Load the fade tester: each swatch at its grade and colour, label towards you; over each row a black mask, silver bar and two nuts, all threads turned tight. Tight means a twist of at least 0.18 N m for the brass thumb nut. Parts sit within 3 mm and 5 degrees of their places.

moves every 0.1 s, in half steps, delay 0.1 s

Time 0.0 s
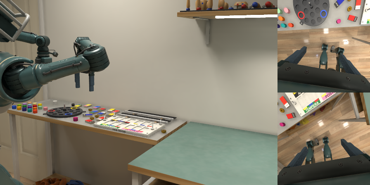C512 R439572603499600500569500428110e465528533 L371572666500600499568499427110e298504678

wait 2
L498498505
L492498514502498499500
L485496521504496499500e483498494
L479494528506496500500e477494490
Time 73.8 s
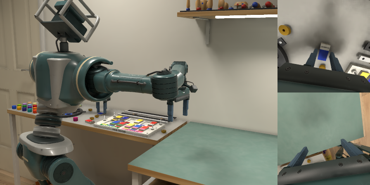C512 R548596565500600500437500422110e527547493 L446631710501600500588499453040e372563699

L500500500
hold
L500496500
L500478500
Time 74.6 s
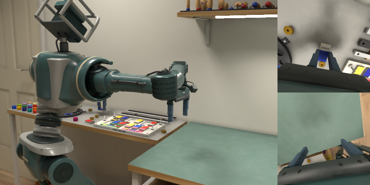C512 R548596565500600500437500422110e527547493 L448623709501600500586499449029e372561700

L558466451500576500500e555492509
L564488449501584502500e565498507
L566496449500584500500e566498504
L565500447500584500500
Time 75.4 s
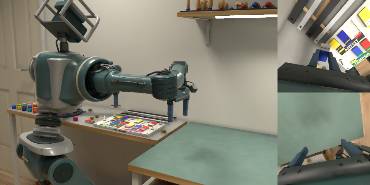C512 R548596565500600500437500422110e527547493 L473614688501600500488500401029e397560701

L564500449500584500500e569496484
L564500449500584500500e572490481
Re498498501 L564500449499584498500
L563500447499586498500
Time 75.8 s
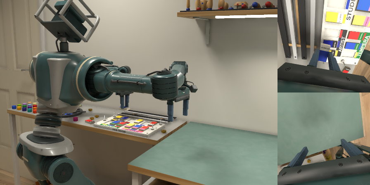C512 R548596565500600500437500422110e527547493 L486614677500600500432500427029e413559697

L563498447502584499500
L565500447502584499500
L565500447500584500500
L563502447500586500500
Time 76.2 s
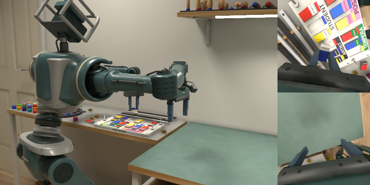C512 R548596565500600500437500422110e527546493 L500614666500600500402500481029e428558690

L560506451500584500500
L553524455499572498500
L541544467499554498500
L523548482500532500500
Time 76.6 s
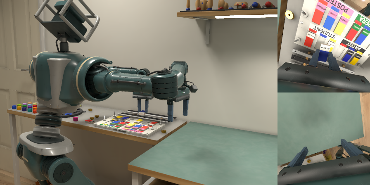C512 R548596565500600500437500422110e527546493 L513616655500600500408500539029e441559680

L509538494
L500522500500502500500
hold
hold
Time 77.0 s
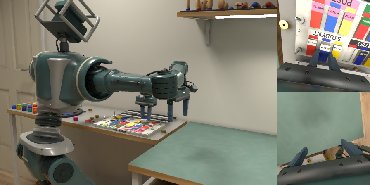C512 R548596565500600500437500422110e527547493 L515624653500600500415500552029e444563676

hold
L499510498499500498500e499498503
L499522498
L499524498
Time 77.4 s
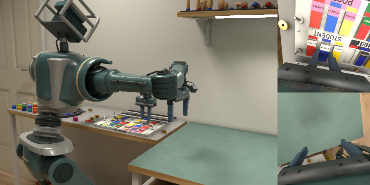C512 R548596565500600500437500422110e527547493 L515626652501600500415501552029e444563677

L499518498
L500510500
hold
hold
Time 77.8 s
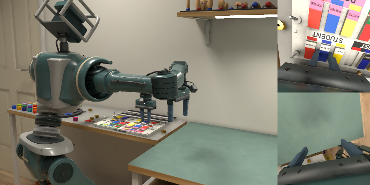C512 R548596565500600500437500422110e527547493 L515629652501600499415501552029e444565676

hold
L500502500502500499510
L500502500502500499506
hold
hold
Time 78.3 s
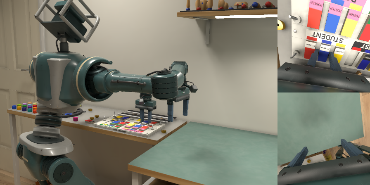C512 R548596565500600500437500422110e527547493 L515629652501600500415501552035e444565676

L500486500
L498464501
L485442512500490500500
L464434534498470501500
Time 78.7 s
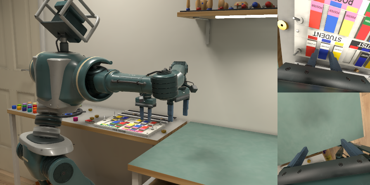C512 R548596565500600500437500422110e527547493 L515624652501600500414501551035e443563677

L438448556498450501505
L418474575500434500500e415486568
L407494586500424500500e403492566
L402502590498420501500
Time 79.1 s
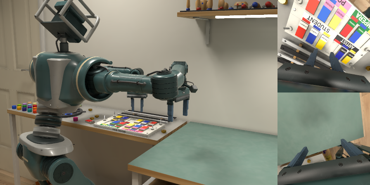C512 R548596565500600500437500422110e527547493 L501615666501600500401501514040e431559688

L401502588498420501500
L403500587500422500500
L403500587501422502500
L401502588499422503500
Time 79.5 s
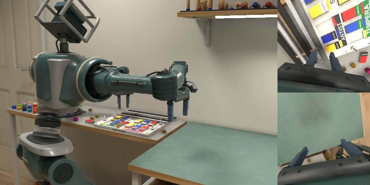C512 R548596565500600500437500422110e527547493 L480615685502600500410502457040e408559699

L401502588498422501500e401494511
L403500587500422500500e403490504
L404500589500420500500e407488498
L403502587500422500500e418490493
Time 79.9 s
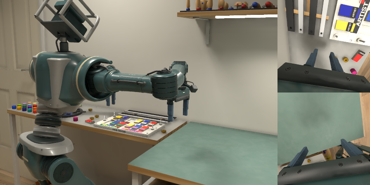C512 R548596565500600500437500422110e527546493 L459615704501600500449501414040e386558702

L403500587500422500500
L403500587500422500500
L403500587499422503500
L403500587499422503500
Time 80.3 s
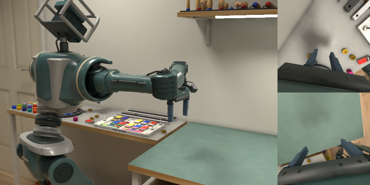C512 R548596565500600500437500422110e527546493 L439616723501600500506500400040e368556699

L403500587500422500500
L402500585502424499500
L403500587500422500500
L405500587500422500500
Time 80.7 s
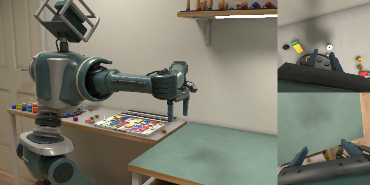C512 R548596565500600500437500422110e527546493 L418616742501600500559500419040e359555696

L409506581500428500500e498496501
L424516568501438502500e507496502
L446526549501456502500
L475532525503480501500
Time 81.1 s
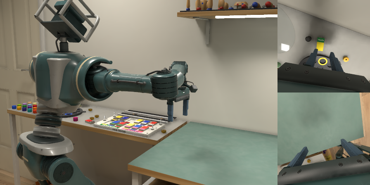C512 R548596565500600500437500422110e527546493 L400618759500600500591500459040e358555696

L494528507502494499500
L500514500
hold
hold
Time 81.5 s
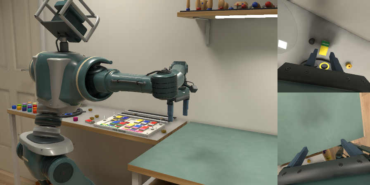C512 R548596565500600500437500422110e527546493 L398623760501600500593499464040e359556696

L503520501501504502500
L504538500
L503544501
L500538500500502500500
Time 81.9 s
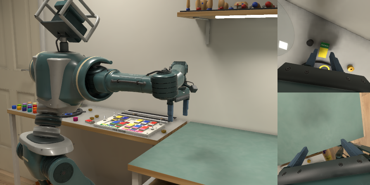C512 R548596565500600500437500422110e527546493 L399628760500600500593500463040e360558697

L500526500
L502512499500500500483
L500504500
hold
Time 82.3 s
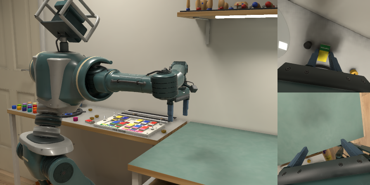C512 R548596565500600500437500422110e527546493 L399632760500600500593500462030e362560697

hold
L500496500
L500476500500500500491
L501452497500504500500
L512430480500516500500
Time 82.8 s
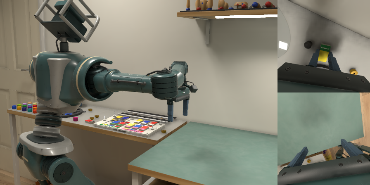C512 R548596565500600500437500422110e527546493 L399631760500600500593500462029e361559697

L523420461500534500500
L539438435500558500500
L552466418498578501500
L558488406498586501500
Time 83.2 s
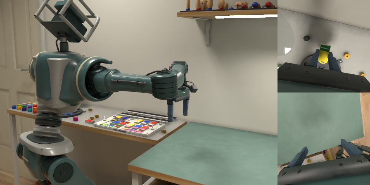C512 R548596565500600500437500422110e527546493 L404616752500600501580501440029e355554695

L561498403498588501500
L561502403498588501500
L561502403498590501500e501496502
L561502403497590499500e511494506
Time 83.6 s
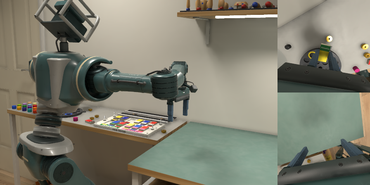C512 R548596565500600500437500422110e527546493 L416614732500600501528501404029e351554693

L561500403497588499500
L561502403498588501500
L561502403498588501500
L561502403498588501500
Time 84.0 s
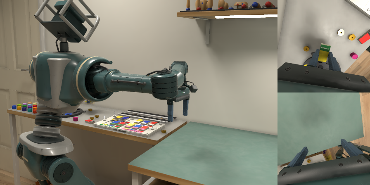C512 R548596565500600500437500422110e527546493 L429614711500600500463500407029e355554695

L561500403499588498500
L560500406499588498500
L561500403500588500500
L561500403498588501500e586506518
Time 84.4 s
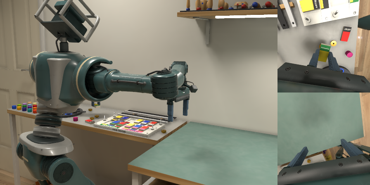C512 R548596565500600500437500422110e527546493 L441614690501600500414500449029e366556699

L561500403498588501500
L561500403499588498500
L558504406499584498500
L549524421500572500500
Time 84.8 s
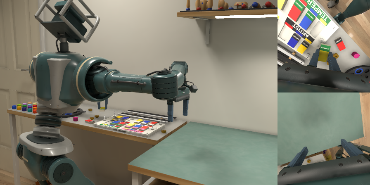C512 R548596565500600500437500422110e527547493 L454614669500600500401500513029e386558702

L537544440500554500500
L519548467497530499500
L508538488
L500522500500502500500
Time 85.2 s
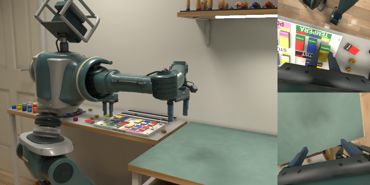C512 R548596565500600500437500422110e527547493 L462621655500600499414501552029e400563700

L501508502
hold
hold
L500512500500498500500
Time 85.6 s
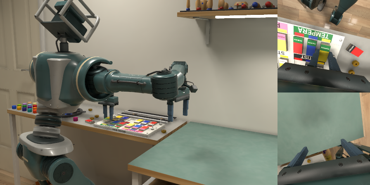C512 R548596565500600500437500422110e527547493 L462624655500600499415501553029e400565700

L499522498
L499524498502498499500
L500518500
L500510500
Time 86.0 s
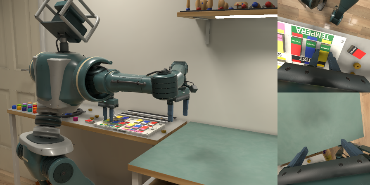C512 R548596565500600500437500422110e527547493 L462628655500600499414501552029e400567699

hold
hold
L500502500500500500510
L500502500500500500506
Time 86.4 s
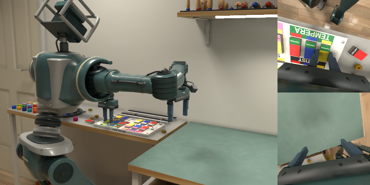C512 R548596565500600500437500422110e527547493 L462629655501600500414501552029e400567699

hold
hold
L500488500
L500466500
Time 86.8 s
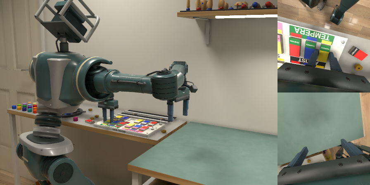C512 R548596565500600500437500422110e527547493 L462629655501600500414501552035e400567699

L500442500
L500424500e501458508
L500428500498500501500
L499446498
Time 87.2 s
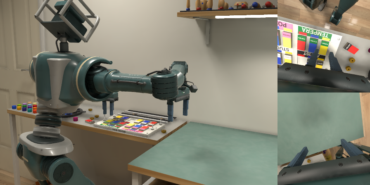C512 R548596565500600500437500422110e527547493 L462616655501600500414501552035e400562700

R500500500 L499470498
hold
L500498500
hold
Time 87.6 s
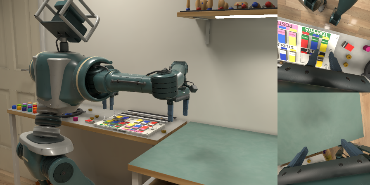C512 R548596565500600500437500422110e527546493 L462610655500600499414501552035e401558701

hold
B499502505
B498506519
B496511537
L499500503 B495515551
B494516557
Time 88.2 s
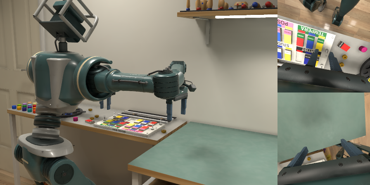C512 R546596573500600500442500419110e529546500 L455610658500600499412501547035e392558701

B494515553
B496511540
B498506521
B500503512
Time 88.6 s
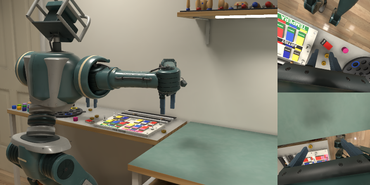C512 R538596596500600500455500411110e533546521 L436610666501600499406501533035e367558698

B501506521
B501512539
B501517552
B502518555
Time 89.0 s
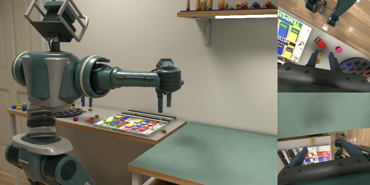C512 R535596607500600500461500408110e534546532 L428610669500600500404500526035e356558697

B502516549
B501511535
B500505516
hold
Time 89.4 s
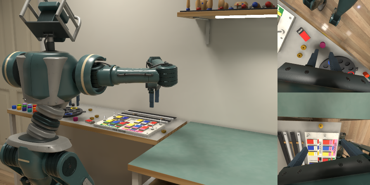C512 R524596629500600500475500403110e534546554 L409610676501600499401501512035e334558692

hold
hold
hold
R478504509500504500460 L481496507500490500500
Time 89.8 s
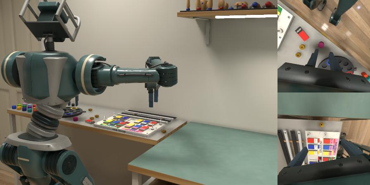C512 R524596629500600500475500403110e534546555 L408610676501600499401501512035e334558692

R452510521500508500460 L460490518500476500500
R423516534500514500460 L436484529500462500500
R402520545500518500460 L418482536500452500500
R389524550500520500460 L405478542500444500500
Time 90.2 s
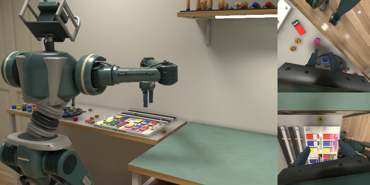C512 R515598633500600500469500405089e535545561 L400608679501600500400501496035e325557689

R382524550500522500460e498478610 L395476545500440500500
R382524550502522499500 L393476546500438500500
R383524552502522499500 L393476546500438500500
R379526554501522502500 L393474546500438500500
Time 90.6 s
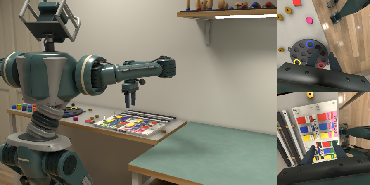C512 R490603644501600500455500411053e535541584 L379604689501600500411501454035e304554677

R381526553501522502500 L397476545498440501500
R383524552503522501500 L408480540499446503500
R383524552503522501500e429504616 L424482532501454502500
R381526553501522502500e418506609 L445486524501466502500
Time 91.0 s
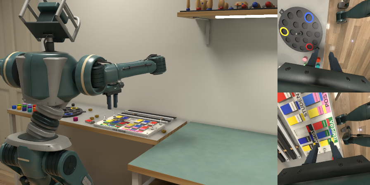C512 R464609655501600500441500419040e525542612 L358599699501600499440500420035e291551663

R384526550500522500500 L465492516500480500500
R397532545502520499500 L484498508500490500500
R416538539503516501500
R453542523501510502500
